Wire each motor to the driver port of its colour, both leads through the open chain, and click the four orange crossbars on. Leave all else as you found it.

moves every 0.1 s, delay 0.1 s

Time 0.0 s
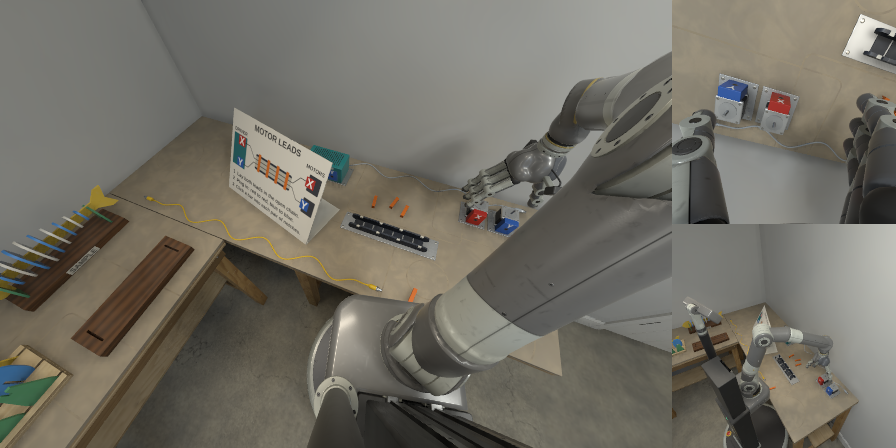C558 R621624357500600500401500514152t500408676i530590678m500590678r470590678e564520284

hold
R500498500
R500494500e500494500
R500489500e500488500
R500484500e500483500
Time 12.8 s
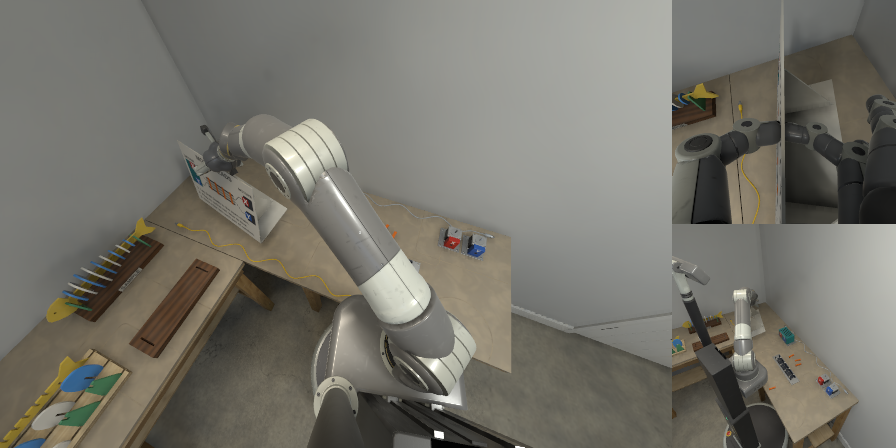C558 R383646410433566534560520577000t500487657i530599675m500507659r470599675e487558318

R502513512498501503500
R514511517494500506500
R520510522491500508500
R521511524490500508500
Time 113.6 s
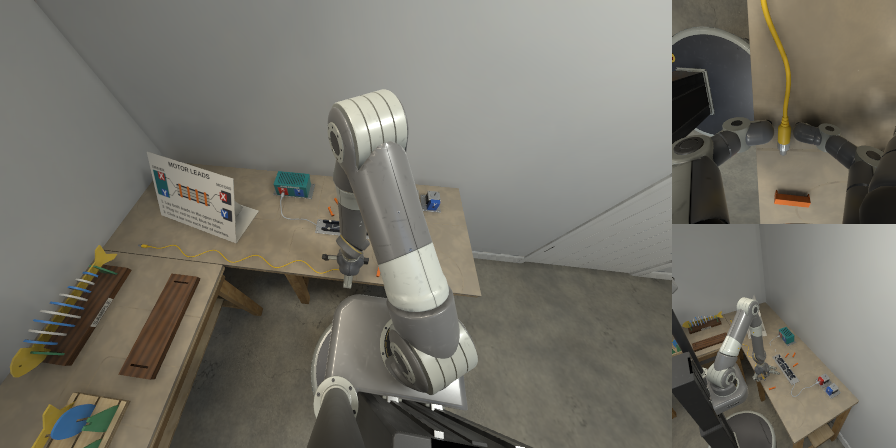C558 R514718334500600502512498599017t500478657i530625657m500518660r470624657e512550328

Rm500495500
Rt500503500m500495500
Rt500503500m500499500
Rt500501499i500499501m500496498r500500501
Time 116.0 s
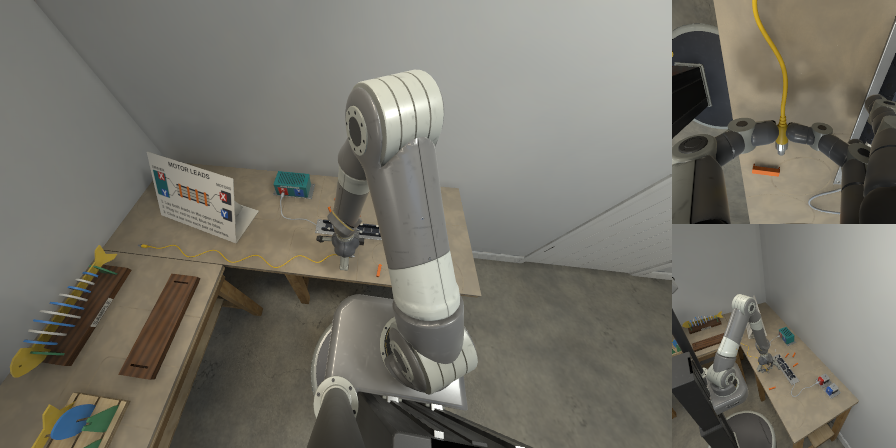C558 R510702351508600500512499599007t500482657i530598675m500512659r470594676e518540321

R487480549499500494500i500497501e497505505
R483481548499500493500e492509507
R477483544499500492500
R466487536499500492500
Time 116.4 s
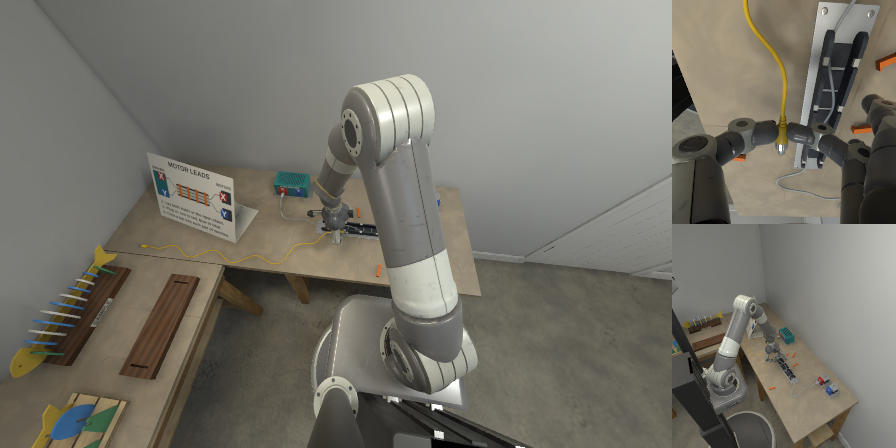C558 R502693372518598498512500599007t500482657i530595676m500512659r470594676e515544323

R457491528499500493500
R451497518499499493500
R449504511499499492500
R451510509500500491500
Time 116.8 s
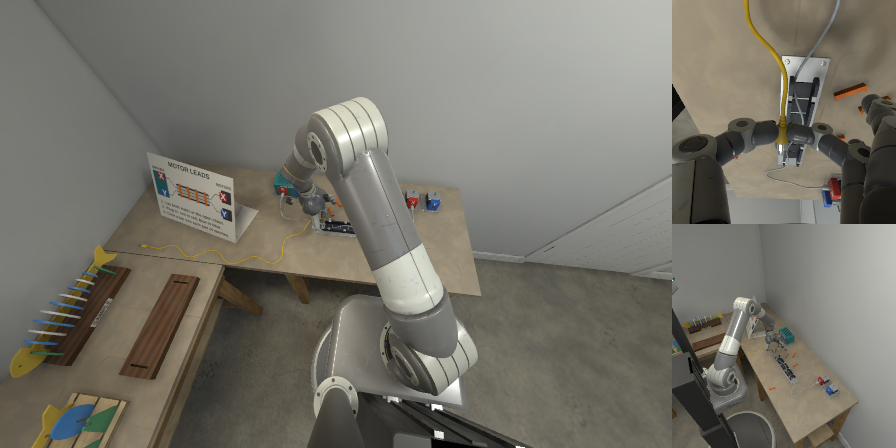C558 R481691381529596496512501599007t500482657i530595676m500512659r470594676e500555326

R456516511500500490500
R462521513499500490500
R469524514499500490500
R481525514499499491500
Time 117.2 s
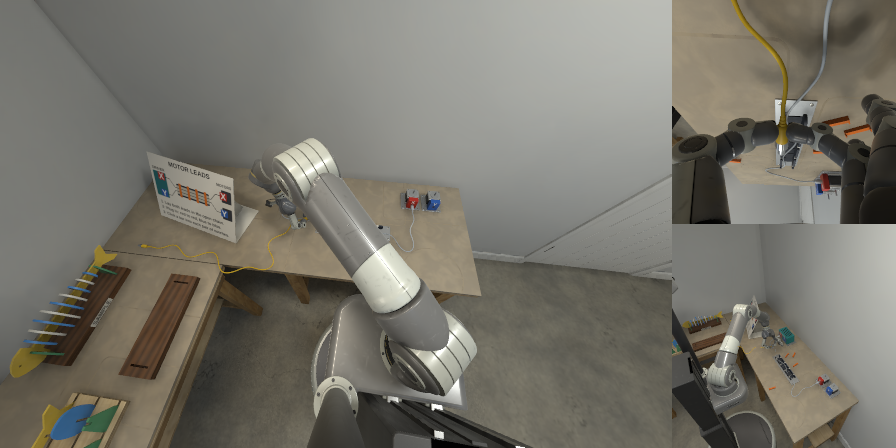C558 R465700386544590494513500599007t500482657i530595676m500512659r470594676e484578329

R496523511500499493500
R517514507500500495500
R531504502500500497500
R535499498500500497500
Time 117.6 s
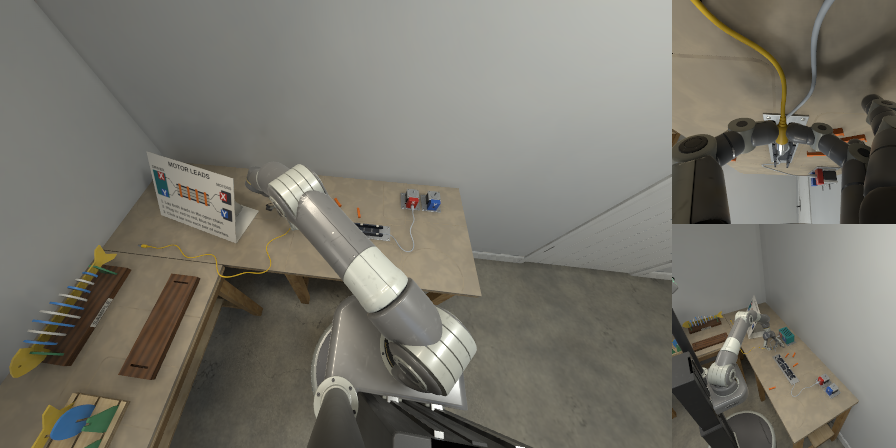C558 R470706389552585493512500599007t500482657i530595676m500512659r470594676e481587331

R535498496500499497500
R535498495500499497500
R536498495500500497500
R539499495500500497500
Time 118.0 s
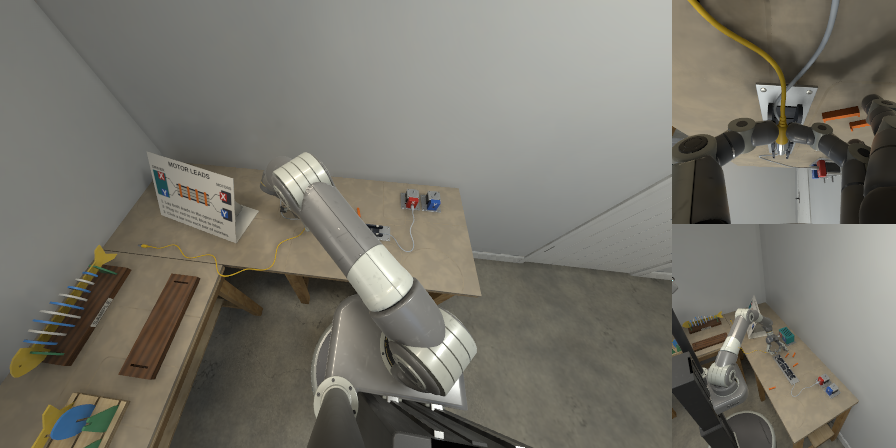C558 R486706388555583494512500599007t500482657i530595676m500512659r470594676e485580331

R541499495
R542499495
R543499495
R545499494
